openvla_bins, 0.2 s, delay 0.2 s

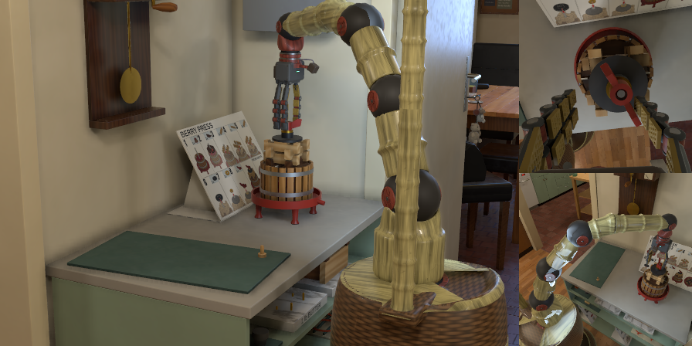R 86 -152 2396, -2 97 24, 53 -19 83, 76. Base. Camera 715, 0 -97 -24

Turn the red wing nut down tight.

123 124 154 128 128 128 147 128 128 128
